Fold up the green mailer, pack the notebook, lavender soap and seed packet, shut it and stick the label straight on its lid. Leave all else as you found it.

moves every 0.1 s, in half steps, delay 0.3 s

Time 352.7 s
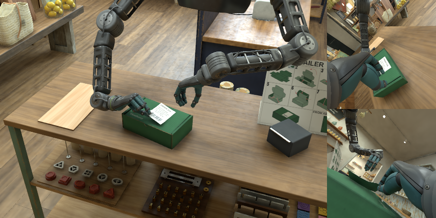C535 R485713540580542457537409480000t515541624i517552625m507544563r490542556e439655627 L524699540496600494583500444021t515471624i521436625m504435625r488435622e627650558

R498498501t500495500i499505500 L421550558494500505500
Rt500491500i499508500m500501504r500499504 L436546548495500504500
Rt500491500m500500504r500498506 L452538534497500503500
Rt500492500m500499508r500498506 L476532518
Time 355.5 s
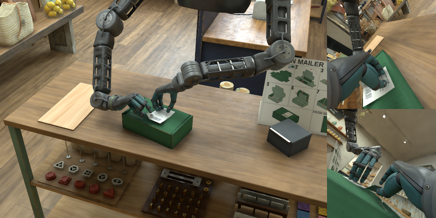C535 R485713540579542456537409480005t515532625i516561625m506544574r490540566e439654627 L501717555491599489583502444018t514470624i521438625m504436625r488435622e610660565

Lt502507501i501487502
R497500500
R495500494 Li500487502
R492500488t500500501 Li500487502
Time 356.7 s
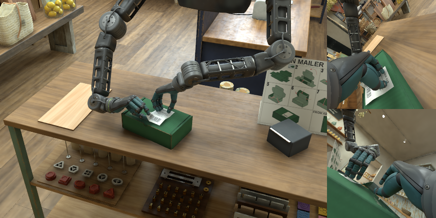C535 R483713537580542457537409480007t522530625i516561625m506544574r490540566e443655623 L501717555491599489583501444023t514472625i520433625m504436625r488435622e610660564

Rt484503498 Lt503503501
Rt499500500 Lt503502501i502494502
Rt506499501
Lt502501500i501495501
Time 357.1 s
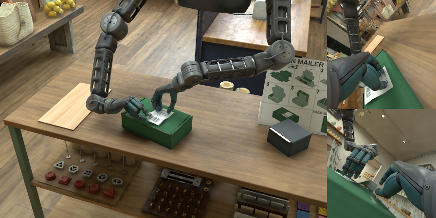C535 R482712534580542457537409479005t513532624i516561625m506544574r490540566e444655621 L501716555491599489583502444025t515474625i520432626m504436625r488435622e610660564

R501504504 Lt502500500
R502506506 L510524505499500496500i501495501
Lt502499500i501496501
Lt501499500
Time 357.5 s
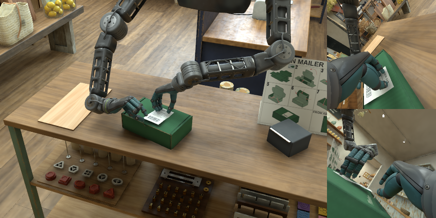C535 R481712534579542456537409480005t514532624i516561625m506544574r490540566e444655621 L500716555490599489583502444025t515474625i521433626m504436625r488435622e610660564

R501500502 Lt501498500i501497501
R498498504t500493500i499507500 L508520506t501497500
R481486511504500507500t500481500i499519500 L500504503506502492500i501498500
R461472526508502515500t500471500i499530500 L490488498512502489500t501497499i501499500
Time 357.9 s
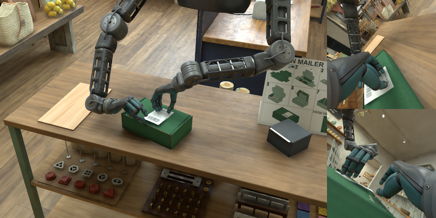C535 R481713535579542456537409480005t515532624i516561625m506544574r490540566e445655621 L500716555490599489583502444025t515474625i521433626m504436625r488435622e610660564

R446458539509502516500t500468500i499533500 L478486487509502492500t500499499
R446452550509500513500t501474499i501525499 L478494474t499500499i499503499
R446446560506500510500t501484499i501515498 L487510479i499504499
R447442570506500510500t500491498i501506498 L496518493
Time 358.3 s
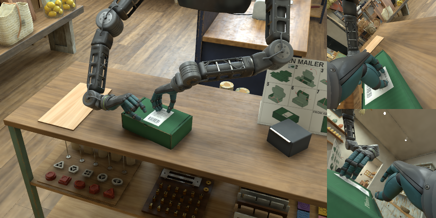C535 R477710537577548457542412477030t515516625i515578626m506544574r490540566e437651626 L500716555495600493583501444023t516471625i522431626m504436625r488435622e607659564

R444442576506500510500t500496499 L500522503
R449444569505500509500 L501522502
R469466543
R490490516501498502500 L506522500t499499501
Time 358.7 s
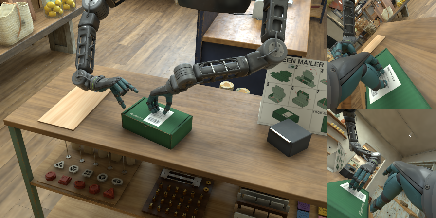C535 R465699550571557460550418472069t515490624i515604624m506544574r490540566e421637643 L497717551496600494582500443021t515471624i521435625m504436625r488435622e602658563

Li500498501
hold
hold
hold
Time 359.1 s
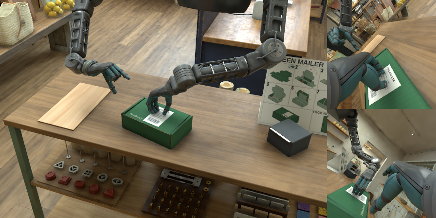C535 R458691559569562461554421470070t515488623i515601625m506544574r490540566e416628653 L496717551496600494582500443021t516472624i521436625m504436625r488435622e601658563

hold
L504518502t498500500i499498501
L504502502
L503484497e505490490
L490482482
L480492467t501500500i501500500
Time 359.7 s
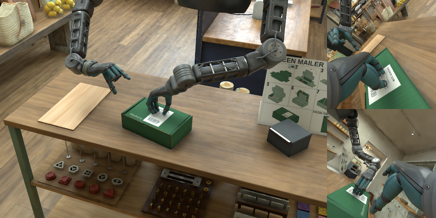C535 R458691559569562462554421470070t515488623i515601625m506544574r490540566e416629653 L496717551496600494582500443020t515471625i521436625m504436625r488435622e601658563

L483510478i501501499
L493518492
L500524500
L500522500
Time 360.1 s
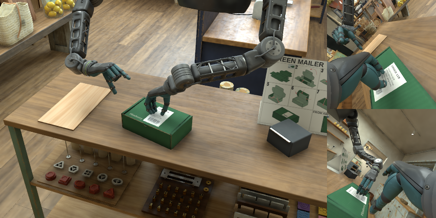C535 R458691559569562462554421470070t515488623i515601625m506544574r490540566e416629653 L494715547496600494582500443021t514471624i521434626m504436625r488435622e599656562

L503520500
hold
Lt497499500
hold
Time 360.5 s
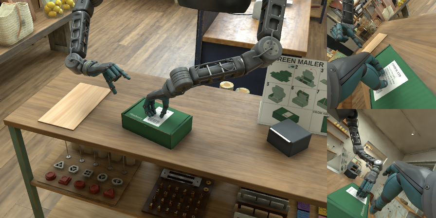C535 R458691559569562462554421470070t515488623i515601625m506544574r490540566e416628653 L493717546496600494582500443021t517471624i521435625m504436625r488435622e596656562

Li499500501
Lt496499500
hold
L504516502
L504500502i500498500
L502482499t496498499
L490480482t500499500i501498500
L480492467t502500500i501500500
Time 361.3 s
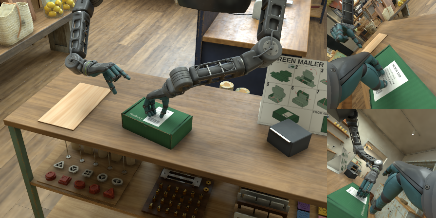C535 R458691559569562462554421470070t515488623i515601625m506544574r490540566e416629653 L493717547496600494582500443020t515471624i520437625m504436625r488435622e596656562

L482510476t502501500
L493518492
L502522499t501501500
L502520499
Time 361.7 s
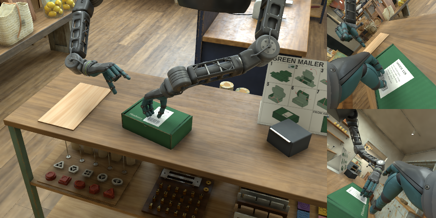C535 R458691559569562462554421470070t515488623i515601625m506544574r490540566e416629653 L491715542496600494582500443020t514470624i521435626m504436625r488435622e593654562

R499500498 L502516499
hold
hold
Li499498500
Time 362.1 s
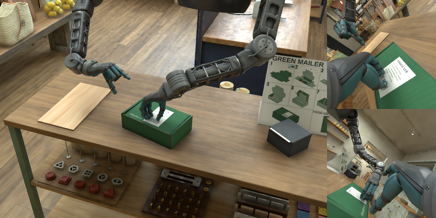C535 R458691559569562462554421470070t515488623i515601625m506544574r490540566e416628653 L490717542496600495582501443020t516471624i521436625m504436625r488435622e591654563

Lt499500501i499498501
hold
L504516502t498500501
L504514502
L504498502i500497500
L502480499
L490478482
L480492467t501500499i500501500
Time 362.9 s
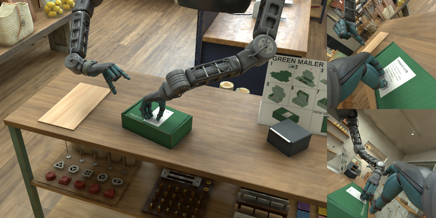C535 R458691559569562462554421470070t515488623i515601625m506544574r490540566e416629653 L490717542496600494582500443020t516471625i521436625m504436625r488435622e591654562

L482510476
L493518492
L500522500
L500522500
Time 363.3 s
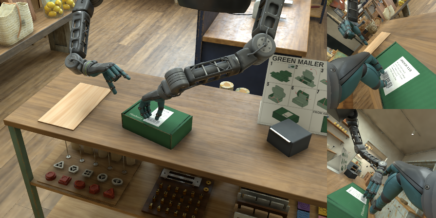C535 R458691559569562462554421470070t515488623i515601625m506544574r490540566e416629653 L488715538496600494582500443021t514471625i521434625m504436625r488435622e588652562

hold
L504514502
hold
Lt498500501i501498501
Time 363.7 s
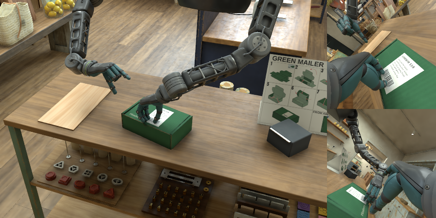C535 R458691559569562462554421470070t515488623i515601625m506544574r490540566e416629653 L487717537496600495582501443020t516471624i521436625m504436625r488435622e585652563

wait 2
L504516502t497500500
Li500498500
Li500497500
Lt496501500
hold
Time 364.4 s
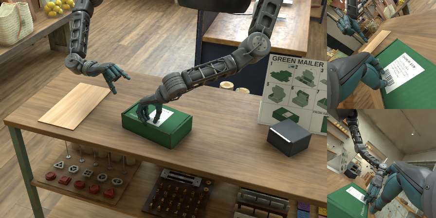C535 R458691559569562462554421470070t515488623i515601625m506544574r490540566e416629653 L487717537496600494582500443020t516471624i521436625m504436625r488435622e585652563

hold
Lt496501500
hold
R497498500 Lt496501500i500497501
hold
Lt496502501
R500500500 Li500497502
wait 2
Lt497502500
Li500495501
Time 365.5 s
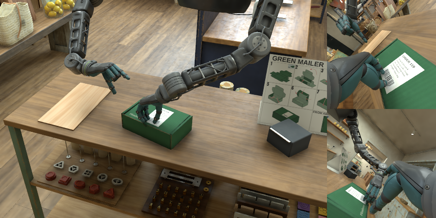C535 R458691559569562462554421470070t515488623i515601625m506544574r490540566e416629653 L487717537496600494582500443020t515471625i521436625m504436625r488435622e585652563

hold
Li500494501
Lt499501500
Li501494501
Lt500501500i501494501
hold
Lt500502500i500494501
Lt500502500i500494501
Lt501502500
hold
Li500494502
hold
